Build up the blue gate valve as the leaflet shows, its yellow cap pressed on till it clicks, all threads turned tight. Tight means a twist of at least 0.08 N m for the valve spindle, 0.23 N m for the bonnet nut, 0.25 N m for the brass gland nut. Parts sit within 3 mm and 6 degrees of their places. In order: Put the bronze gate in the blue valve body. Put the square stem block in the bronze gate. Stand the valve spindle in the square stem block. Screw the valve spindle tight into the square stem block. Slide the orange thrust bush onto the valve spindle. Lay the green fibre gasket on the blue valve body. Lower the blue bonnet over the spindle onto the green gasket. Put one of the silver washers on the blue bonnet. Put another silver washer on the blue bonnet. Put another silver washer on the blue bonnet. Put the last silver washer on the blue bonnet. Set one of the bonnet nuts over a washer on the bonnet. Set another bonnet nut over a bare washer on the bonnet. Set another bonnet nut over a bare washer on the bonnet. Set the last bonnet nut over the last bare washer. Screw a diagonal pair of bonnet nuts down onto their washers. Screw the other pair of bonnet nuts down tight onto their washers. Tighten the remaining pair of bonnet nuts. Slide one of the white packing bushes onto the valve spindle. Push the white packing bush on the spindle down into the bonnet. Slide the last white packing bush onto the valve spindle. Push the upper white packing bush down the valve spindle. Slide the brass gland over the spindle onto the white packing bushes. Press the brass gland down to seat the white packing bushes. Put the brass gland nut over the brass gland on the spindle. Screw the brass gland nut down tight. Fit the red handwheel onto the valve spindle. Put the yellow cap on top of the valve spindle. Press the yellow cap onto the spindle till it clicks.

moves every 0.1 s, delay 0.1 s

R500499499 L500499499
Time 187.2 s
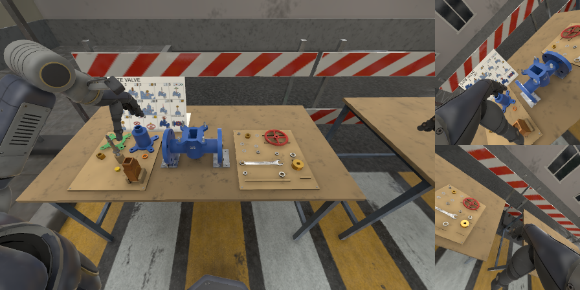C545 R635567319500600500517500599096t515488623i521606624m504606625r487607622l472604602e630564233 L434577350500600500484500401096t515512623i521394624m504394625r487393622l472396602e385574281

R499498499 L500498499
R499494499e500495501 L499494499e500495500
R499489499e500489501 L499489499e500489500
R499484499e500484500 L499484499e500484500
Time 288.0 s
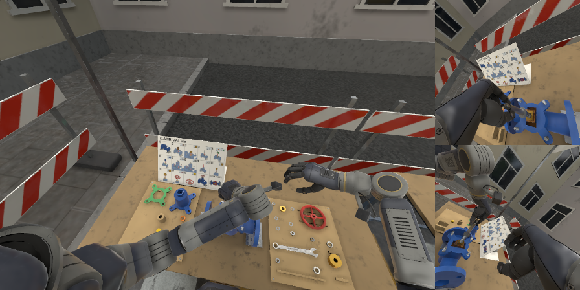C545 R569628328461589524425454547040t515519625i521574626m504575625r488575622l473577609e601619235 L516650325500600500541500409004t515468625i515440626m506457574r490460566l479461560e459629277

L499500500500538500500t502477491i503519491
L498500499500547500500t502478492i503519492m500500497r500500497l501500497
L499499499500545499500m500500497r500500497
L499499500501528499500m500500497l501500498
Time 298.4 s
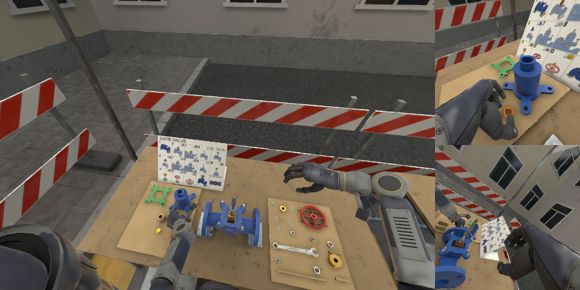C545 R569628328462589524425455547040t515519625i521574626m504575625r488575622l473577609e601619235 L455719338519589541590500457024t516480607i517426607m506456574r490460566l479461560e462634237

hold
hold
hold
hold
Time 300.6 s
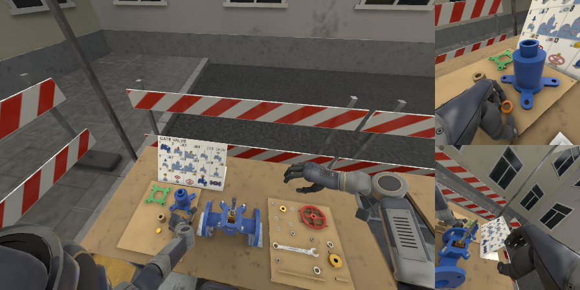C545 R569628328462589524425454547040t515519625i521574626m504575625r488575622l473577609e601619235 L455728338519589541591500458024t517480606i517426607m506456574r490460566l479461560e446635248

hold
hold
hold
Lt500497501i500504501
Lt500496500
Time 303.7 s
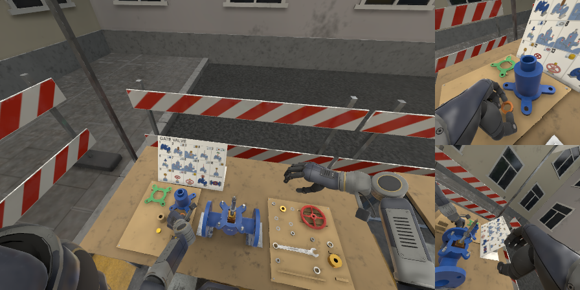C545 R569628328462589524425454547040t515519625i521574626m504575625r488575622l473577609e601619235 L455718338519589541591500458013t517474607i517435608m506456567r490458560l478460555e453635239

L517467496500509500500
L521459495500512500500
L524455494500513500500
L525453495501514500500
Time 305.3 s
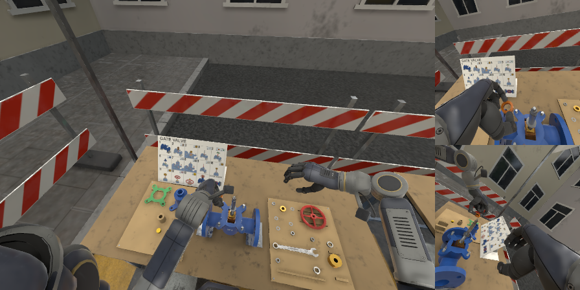C545 R569628329462589524425454547040t515519625i521574626m504575625r488575622l473577609e601619235 L505647328544589510522500403013t517473607i518435608m506456565r490458558l478459553e450634236

L524490495500514499500
L515506497500509499500
L507509498
L501506498t500499499i500504499m500500501r500500501
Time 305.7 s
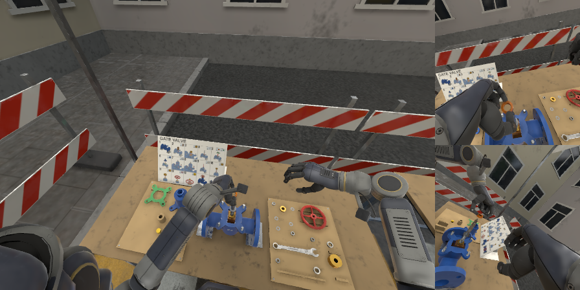C545 R569628328462589524425455547040t515519625i521574626m504575625r488575622l473577609e601619234 L517642326545589500501500400013t518473607i518435608m506456565r490458558l478459553e447635248

L498503499m500500502l501501501
L498501500r500501502
Lm500500502l501501502
hold
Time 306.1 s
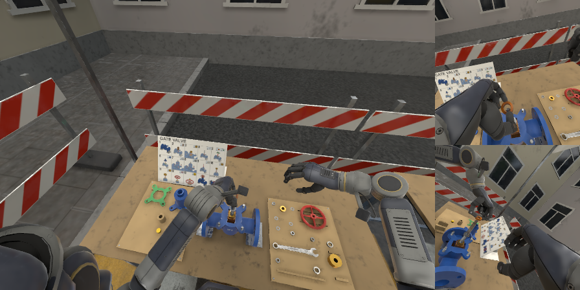C545 R569628328461589524425454547040t515519625i521574626m504575625r488575622l473577609e601619235 L517644326545589500501500400013t518473607i517435609m506456566r490458559l479460553e447635247

hold
hold
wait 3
L499503499
L500508499
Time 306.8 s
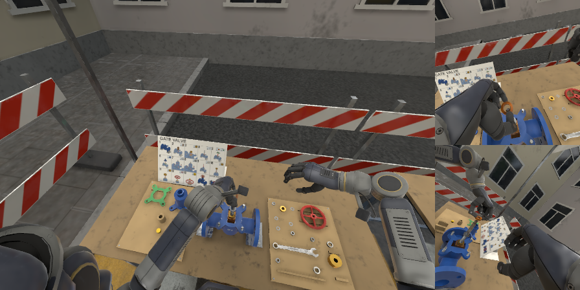C545 R569628328461589524425454547040t515519625i521574626m504575625r488575622l473577609e601619235 L518644326546589500501500400013t518473607i517435609m506456567r490459560l479460555e447635247

L500510499
L499510499
L499508499
L499506499
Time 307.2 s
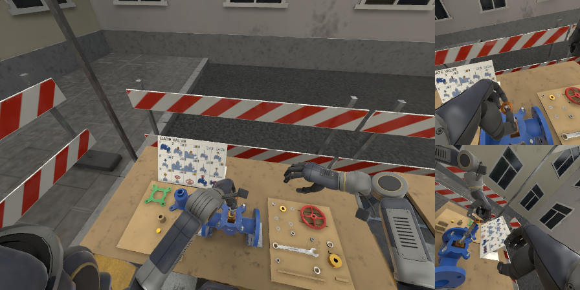C545 R569628328461589524425454547040t515519625i521574626m504575625r488575622l473577609e601619235 L518648326546589500501500400013t518473607i517435609m506456567r490459560l479460555e448635244

L499504500
L498503500
L499502499
L499501499
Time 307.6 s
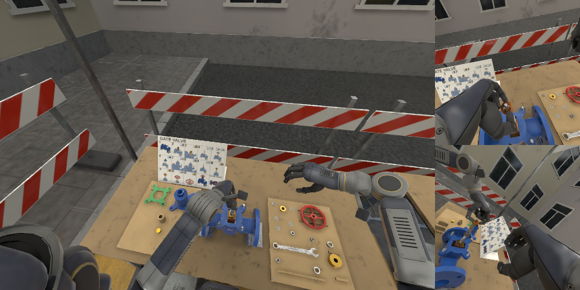C545 R569628328461589524425454547040t515519625i521574626m504575625r488575622l473577609e601619235 L518650326545589500501500400013t518473607i517435609m506456567r490459560l479460555e448635243

L499502499
L499503499
L499505499
L499508499
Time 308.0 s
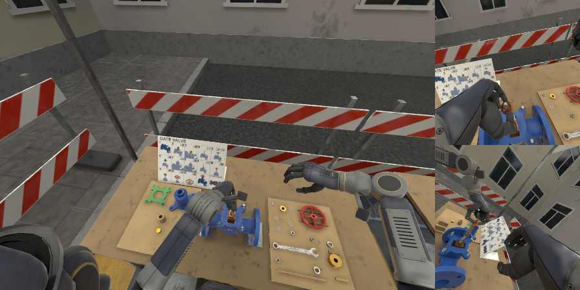C545 R569628329461589524425454547040t515519625i521574626m504575625r488575622l473577609e601619235 L518651326546589500501500400013t518473607i517435609m506456567r490459560l479460555e448635242

L499513499
L499518499
L499521499
L499522499
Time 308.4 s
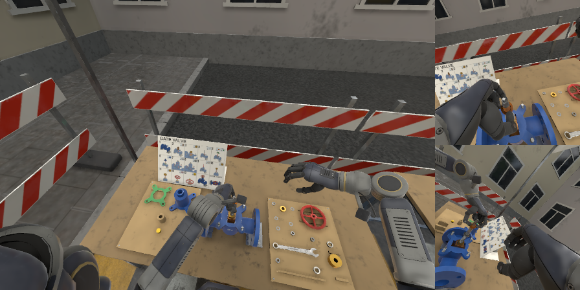C545 R569628328461589524425454547040t515519625i521574626m504575625r488575622l473577609e601619235 L518657326545589500501500400013t518473607i517435609m506456567r490459560l479460555e449635239

L499521499
L499517499
L499512500
L499507500
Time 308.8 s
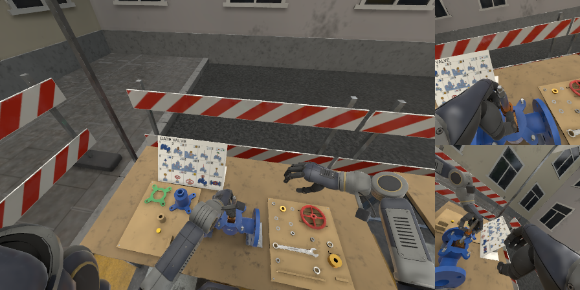C545 R569628329461589524425454547040t515519625i521574626m504575625r488575622l473577609e601619235 L518665326545589500501500400013t518473607i517435609m506456567r490459560l479460555e450634235

L499503499
L499502499
hold
hold
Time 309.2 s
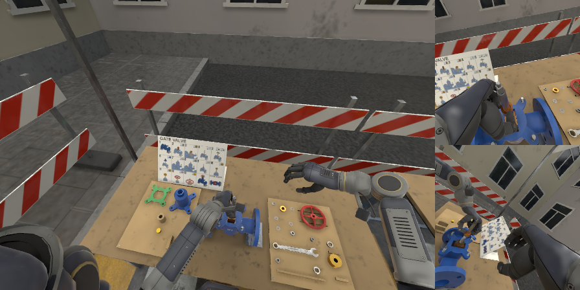C545 R569628329461589524425454547040t515519625i521574626m504575625r488575622l473577609e601619235 L518668326546589500501500400013t518473607i517435609m506456567r490459560l479460555e450634235

Lt499498499i501505498
Ll500500499
Li501505497m500500499r500500499l500499499
Lt499497498m500500498r500499498l500499498
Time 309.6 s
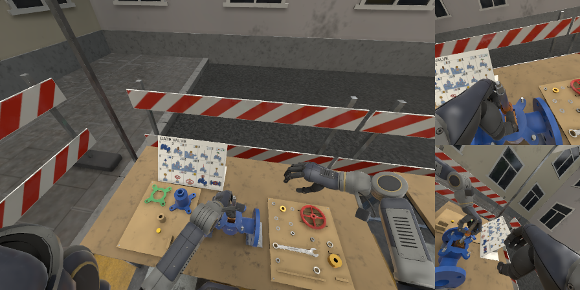C545 R569628329461589524425454547040t515519625i521574626m504575625r488575622l473577609e601619235 L518668326546589500501500400012t518473607i517435609m506456567r490459560l479460554e450634235

hold
Lm500500498
Lt499498499i501504498
Lt499500500i500502500m500500501
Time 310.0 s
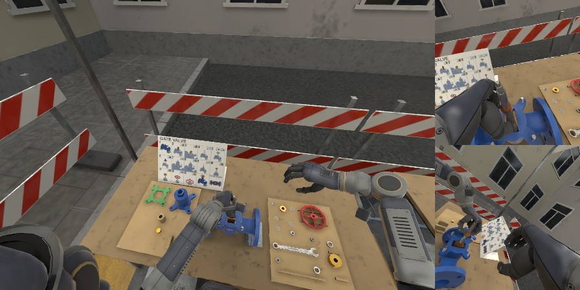C545 R569628329461589524425454547040t515519625i521574626m504575625r488575622l473577609e601619235 L518668326546589500501500400012t518473606i518435608m506456565r490458558l478459553e450634235

Lt500501500i500499500m500500501
Lt500503500i500498500
Lt500504500i500496500
Lt499505501i499495500
Lt498507500i498491499m500500504r500500502l500501503
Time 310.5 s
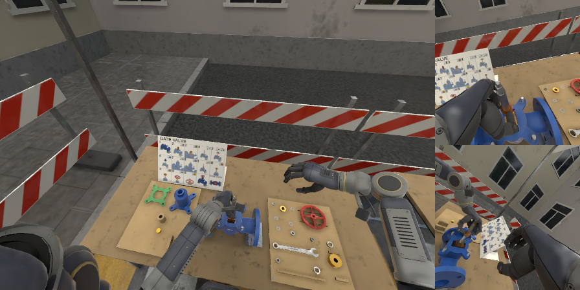C545 R569628329461589524425454547040t515519625i521574626m504575625r488575622l473577609e601619235 L518669326545589500501500400016t518476606i517433608m506456566r490458558l478459553e450634235

Lt498505500i499493499m500500506r499499504l500501504
Lm500500506r500502506l500501503
Li500499500m500500504l500500502
L498498499m500500503r500502503l500500502
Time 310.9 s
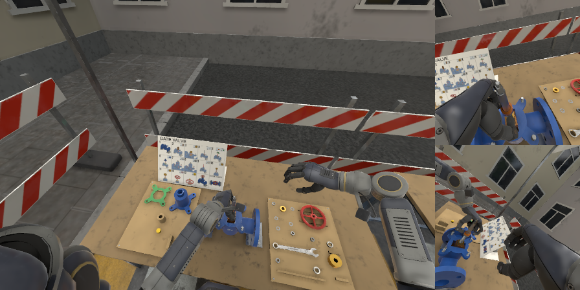C545 R569628328461589524425454547040t515519625i521574626m504575625r488575622l473577609e601619235 L518669326545589500501500400027t516482607i516424607m506456571r490458562l478460556e450634235

L494491499r500500502
L490483499
L487475499r500500501l501500501
L484470499
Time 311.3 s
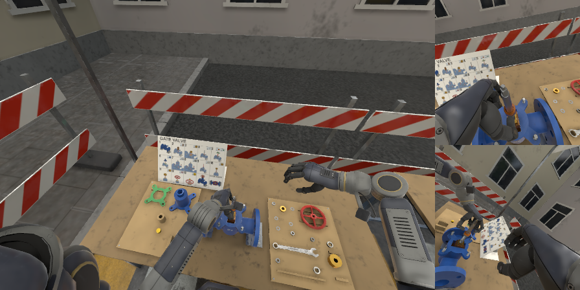C545 R569628328461589524425454547040t515519625i521574626m504575625r488575622l473577609e601619235 L516665326546589501501500400027t516482607i516424607m506456574r490459565l478460558e450634234

L485473499
L489479499l500501501
L492487499
L496494499
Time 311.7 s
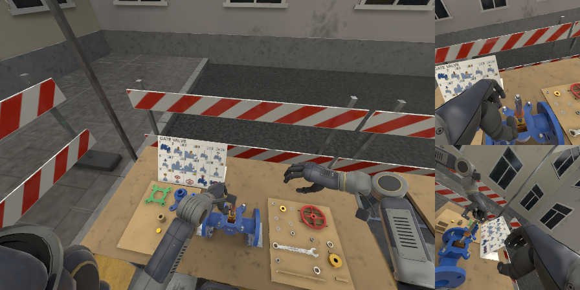C545 R569628329461589524425454547040t515519625i521574626m504575625r488575622l473577609e601619235 L510653326546589501501500400027t516482607i516424607m506456574r490460566l479460559e451634234

hold
L499499499
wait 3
Lt500500501i500499502
Lt501504508i499493510
Lt501514515i498482516
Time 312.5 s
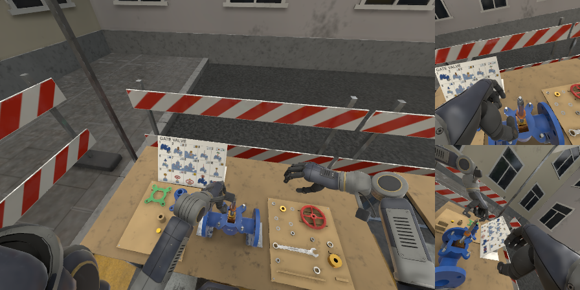C545 R569628329461589524425454547040t515519625i521574626m504575625r488575622l473577609e601619235 L509652326546589500501500400027t516482607i516424608m506456574r490460566l478461559e451634234

Lt501524515i499477513
Lt498524508i500483506
Lt498516501i501489500
hold
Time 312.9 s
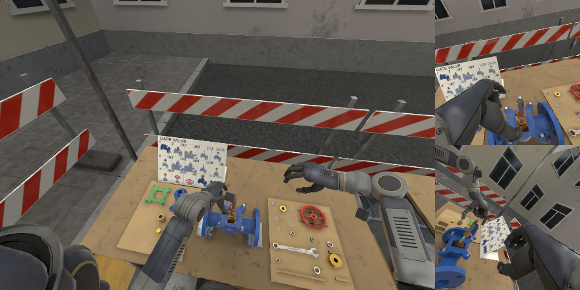C545 R569628329461589524425454547040t515519625i521574626m504575625r488575622l473577609e601619235 L509652326545589500501500400063t517505624i515399624m506456574r490460566l478461559e451634234

hold
hold
hold
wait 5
L489501504500496500500e505499496
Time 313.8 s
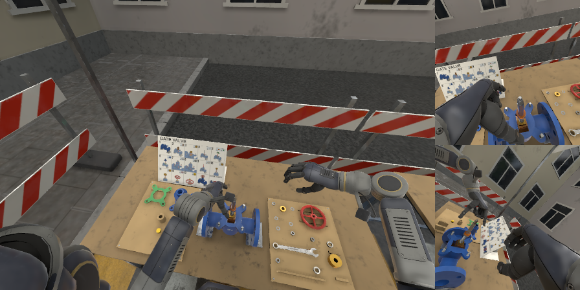C545 R569628329461589524425454547040t515519625i521574626m504575625r488575622l473577609e601619235 L509652326545589500501500400072t515512623i515394624m506456574r490460566l478461559e451634234

L478504509500491500500
L468506513500487500500
L460507516500484500500
L454508518500482500500
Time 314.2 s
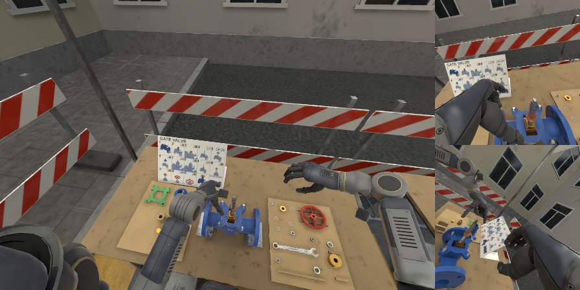C545 R569628329461589524425454547040t515519625i521574626m504575625r488575622l473577609e601619235 L501654330545589506513500401072t515512623i515394624m506456574r490460566l478461559e453633231

L453509519500481500500
L452509520500480501500
L452508520500480501500
L453508519500480500500
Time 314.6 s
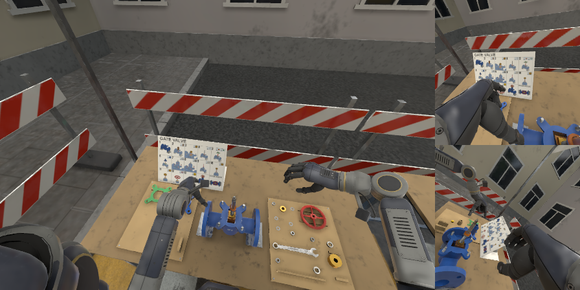C545 R569628329461589524425454547040t515519625i521574626m504575625r488575622l473577609e601619235 L480658339541589518541500409072t515512623i515394624m506456574r490460566l478461559e455633231

L453508520500480500500
L453509520500480501500
L454509519500481501500
L454508519500481501500
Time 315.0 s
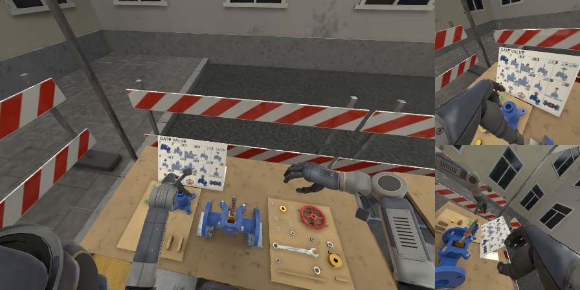C545 R569628329462589524425454547040t515519625i521574626m504575625r488575622l473577609e601619235 L459662349534589529566500425072t515512623i515394624m506456574r490460566l478461559e454635237

L454508520500480500500
L454508520500480500500
L454508520500481501500
L454509520500481501500
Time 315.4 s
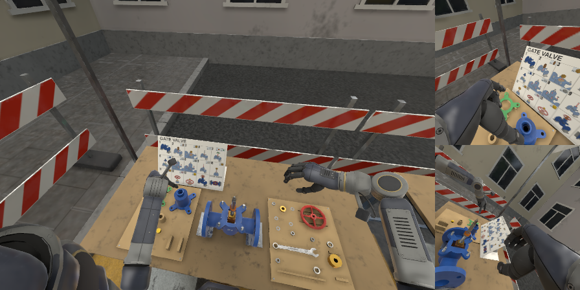C545 R569628328462589524425454547040t515519625i521574626m504575625r488575622l473577609e601619235 L439666359523590538586499448072t515512623i515394624m506456574r490460566l478461559e449635247

L455511520500481500500
L460518517500483500500e482495529
L467525514500486500500
L479528508500491500500
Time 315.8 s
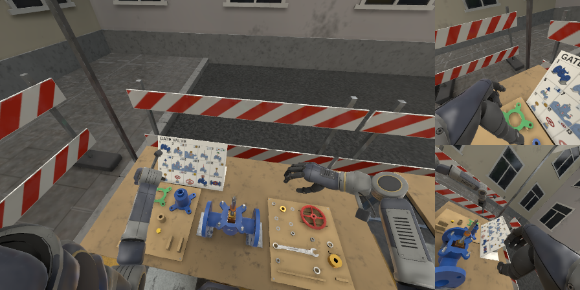C545 R569628328462589524425455547040t515519625i521574626m504575625r488575622l473577609e601619235 L419672368512590542597500474072t515512623i515394624m506456574r490460566l478461559e441634260

L492525503500496501500
L498516499
L500507499
hold
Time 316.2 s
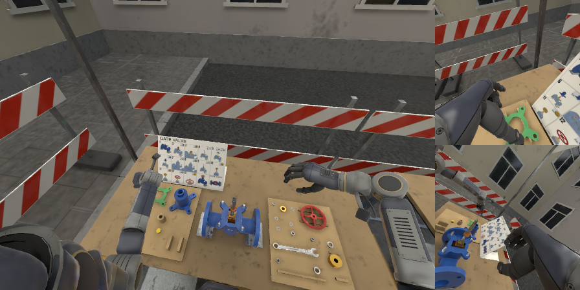C545 R569628328462589524425455547040t515519625i521574626m504575625r488575622l473577609e601619234 L413682370507590543598500483072t515512623i515394624m506456574r490460566l478461559e439633264

L500500499
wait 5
L501499499
hold
hold
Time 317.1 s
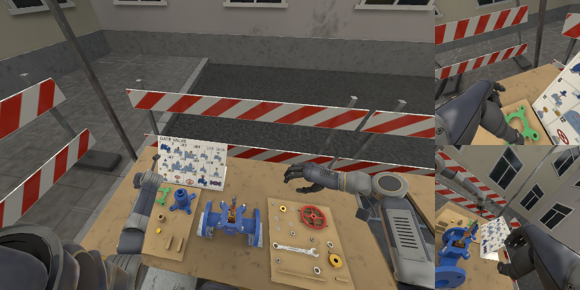C545 R569628328462589524425455547040t515519625i521574626m504575625r488575622l473577609e601619235 L413683370507590543598500483072t515512623i515394624m506456574r490460566l478461559e439633264

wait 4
R500500499 L499500499
R500504499e501504502 L499504499e498504501
R499511499e501511502 L500511499e498511501
R499518499e501517501 L500518499e500518501
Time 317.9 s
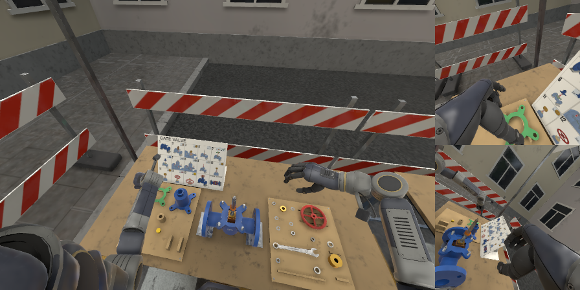C545 R569628328462589524425455547040t515519625i521574626m504575625r488575622l473577609e601618235 L413683370507590543598500483072t515512623i515394624m506456574r490460566l478461559e439632264

R500523499e500521501 L499523499e500520502
R500525499e498522501 L499526499e500520502
R499522499e499521501 L499522499e500519502
R499519498e501519501 L500519499e499519501
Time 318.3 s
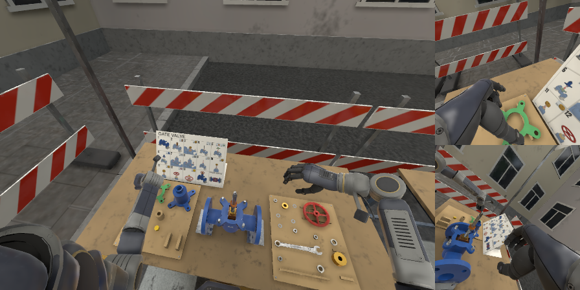C545 R569630328461589524425455547040t515519625i521574626m504575625r488575622l473577609e601618234 L413685370507590543598500483072t515512623i515394624m506456574r490460566l478461559e439632264

R500518498e501519502 L500518499e499519501
R500518499e501519502 L500518499e500519501
R499518499e501519502 L500517499e500519501
R499518499e501519502 L500518499e500519501
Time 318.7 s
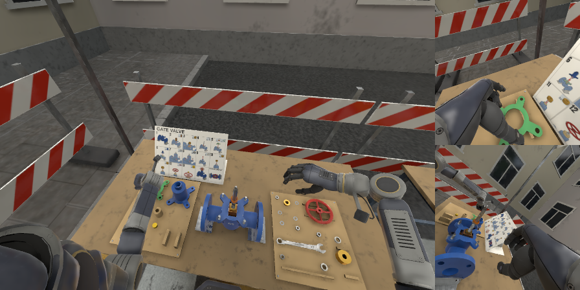C545 R569630328462589524425455547040t515519625i521574626m504575625r488575622l473577609e601619234 L413685370507590543598500483072t515512623i515394624m506456574r490460566l478461559e439632264

R500519499e501519502 L499519499e500519501
R500519499e501519502 L499519499e500519501
R500516499e502518502 L500516499e499519501
R500510499e504514503 L500510499e499517501
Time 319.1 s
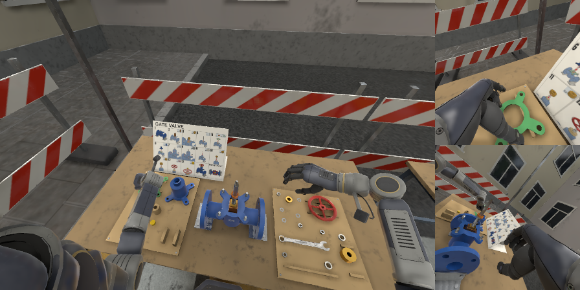C545 R569630328462589524425455547040t515519625i521574626m504575625r488575622l473577609e601619234 L413684370507590543598500483072t515512623i515394624m506456574r490460566l478461559e439632264

Re503506502
hold
hold
hold
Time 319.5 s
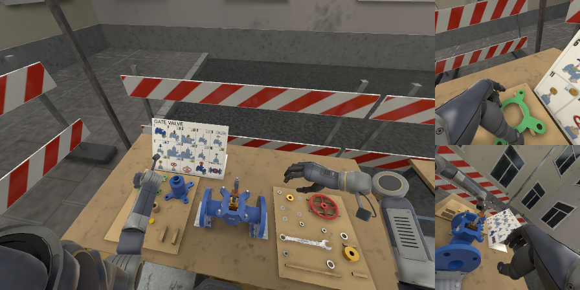C545 R569628328462589524425454547040t515519625i521574626m504575625r488575622l473577609e602619235 L413683370507590543598500483072t515512623i515394624m506456574r490460566l478461559e439633264

R499500499
hold
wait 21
L501505500
L502510501501499499500
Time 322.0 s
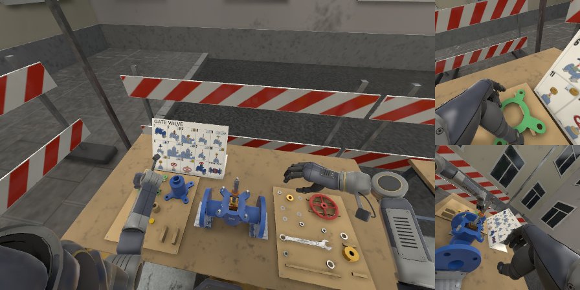C545 R569628328462589524425455547040t515519625i521574626m504575625r488575622l473577609e601619235 L413683370507590543598500483072t515512623i515394624m506456574r490460566l478461559e439633264

L501514501
L500517500500500500500
L500515499
L500511499
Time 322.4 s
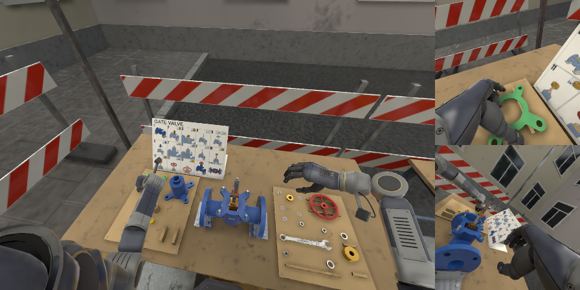C545 R569628328462589524425455547040t515519625i521574626m504575625r488575622l473577609e601619235 L414690371508590543599500483072t515512623i515394624m506456574r490460566l478461559e439632266

L500507499
L500504499
hold
hold
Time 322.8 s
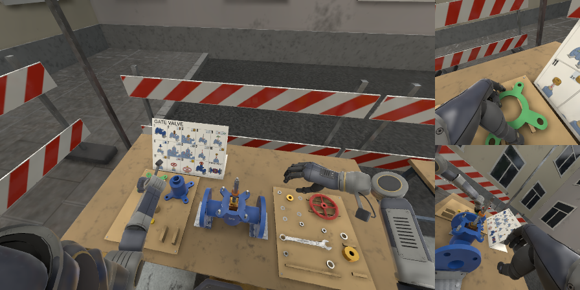C545 R569628328462589524425455547040t515519625i521574626m504575625r488575622l473577609e601619235 L414693371508590543599500483072t515512623i515394624m506456574r490460566l478461559e439632266

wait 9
Lt500490502i500510502
hold
Lt500491501i500509501
Lt499498500i499502500
Lt499495501i500505501m500500498r500500499l501500499
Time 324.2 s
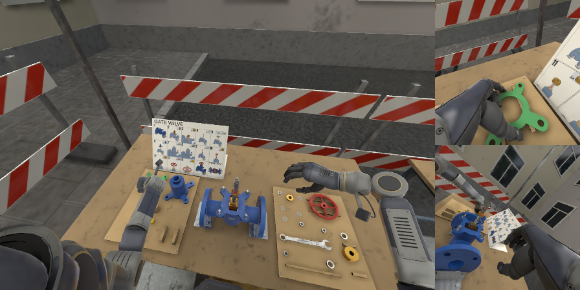C545 R569628328462589524425454547040t515519625i521574626m504575625r488575622l473577609e601619235 L414693371508590544599500483062t516506624i515401625m506456574r490460566l478461559e439632266

Lm500500497r500500497l501499498
Lt499492501i500507501m500500497l501500497
Lm500500497r500500497l500500498
hold
